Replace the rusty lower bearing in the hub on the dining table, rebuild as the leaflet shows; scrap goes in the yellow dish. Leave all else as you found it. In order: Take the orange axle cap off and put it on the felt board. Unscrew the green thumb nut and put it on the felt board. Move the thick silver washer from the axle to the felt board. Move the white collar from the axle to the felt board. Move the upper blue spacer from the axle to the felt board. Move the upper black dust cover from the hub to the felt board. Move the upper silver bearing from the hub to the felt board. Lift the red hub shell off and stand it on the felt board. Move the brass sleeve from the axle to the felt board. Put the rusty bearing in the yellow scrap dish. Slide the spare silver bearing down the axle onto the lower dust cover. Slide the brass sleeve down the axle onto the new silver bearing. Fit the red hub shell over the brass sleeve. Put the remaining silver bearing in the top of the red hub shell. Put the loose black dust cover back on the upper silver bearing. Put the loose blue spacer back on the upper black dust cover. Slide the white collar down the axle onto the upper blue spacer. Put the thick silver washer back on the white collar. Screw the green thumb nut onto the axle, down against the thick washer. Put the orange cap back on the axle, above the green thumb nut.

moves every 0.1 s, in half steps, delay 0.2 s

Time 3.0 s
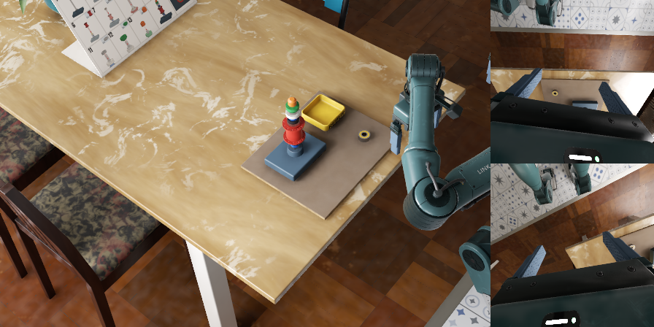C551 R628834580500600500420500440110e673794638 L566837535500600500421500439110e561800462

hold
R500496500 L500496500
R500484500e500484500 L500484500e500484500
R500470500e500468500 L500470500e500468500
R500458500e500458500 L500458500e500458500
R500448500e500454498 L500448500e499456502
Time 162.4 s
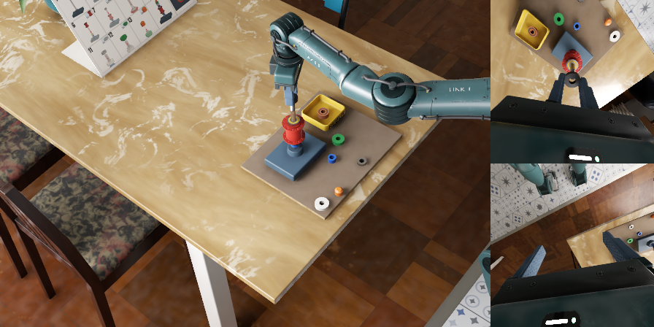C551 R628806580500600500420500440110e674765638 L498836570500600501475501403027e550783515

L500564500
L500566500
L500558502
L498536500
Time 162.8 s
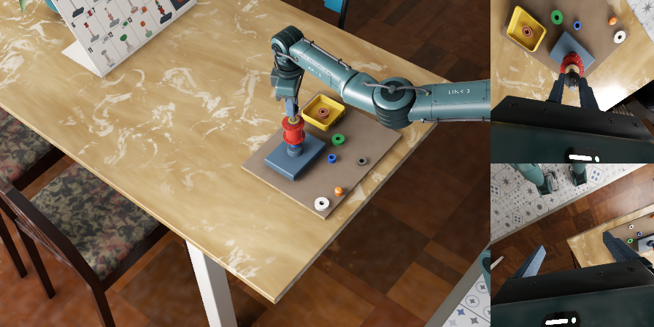C551 R628806580500600500420500440110e674765638 L498847570500600501475501403027e550787516

L500518500
hold
hold
hold
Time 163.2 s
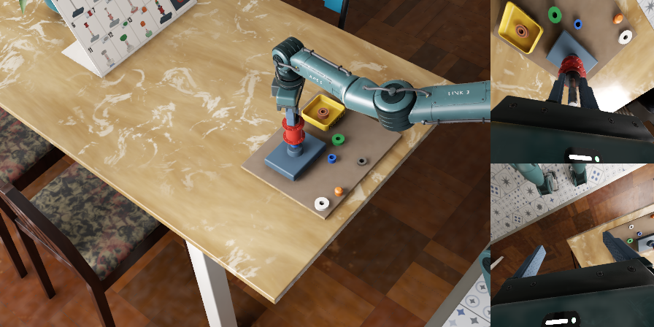C551 R628806580500600500420500440110e674765638 L498853570499600501475501403027e551790517

L500504502500500498513
hold
hold
hold
L509494496
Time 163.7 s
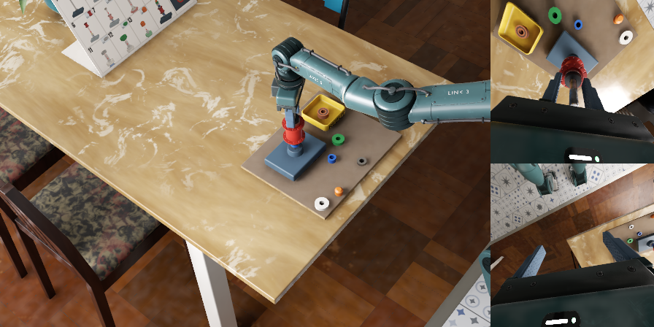C551 R628806580500600500420500440110e674765638 L498854571500600501475501403040e552791518

L525486492e493488456
L548484488e493492434
L570490482e495498425
L578512482500500500500
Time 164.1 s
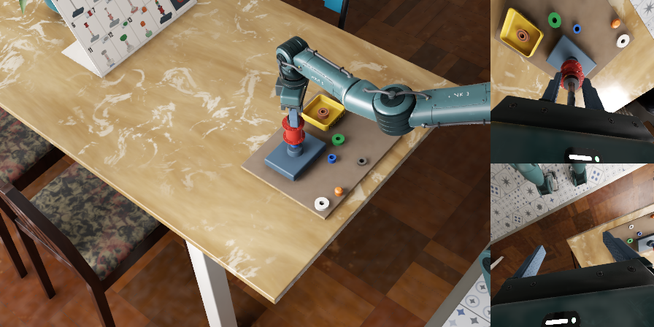C551 R628806580500600500420500440110e674765638 L501852569500600501475501403040e551790514

L573542486
L555570490
L534586495
L520592499
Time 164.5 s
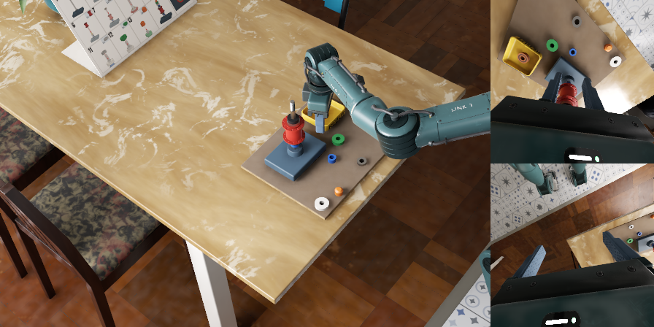C551 R628806580500600500420500440110e674765638 L517857566499600501475501403040e551791499

L512592499
L506580499
L502564501
L500542502
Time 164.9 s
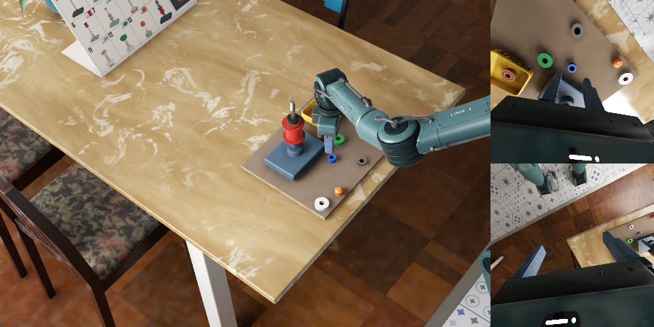C551 R628806580500600500420500440110e674765638 L521877566500600501475501403040e553798500

L500522500e501502506
L500508500
hold
hold
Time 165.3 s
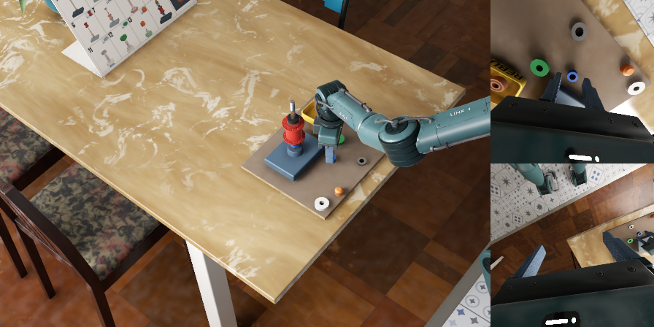C551 R628806580500600500420500440110e674765638 L521885566500600501475501403040e554802503

L500516500
L500532498
L500528498
L500512500
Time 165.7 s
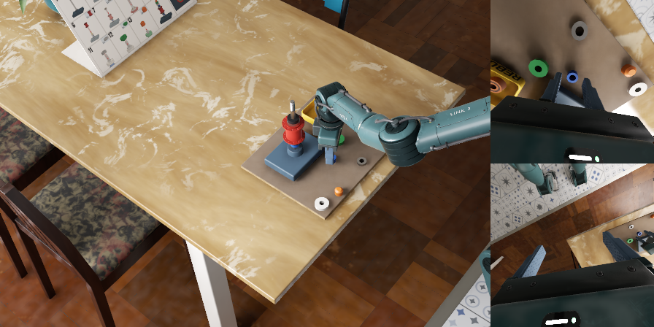C551 R628806580500600500420500440110e674765638 L521887566500600501475501403040e554802504

L500504500
hold
L500500500
hold
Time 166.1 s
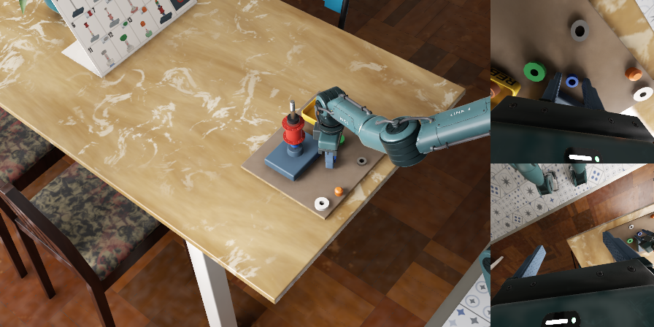C551 R628806580500600500420500440110e674765638 L521890566500600501475501403040e555804505

L500500500500500500460
hold
hold
hold
hold
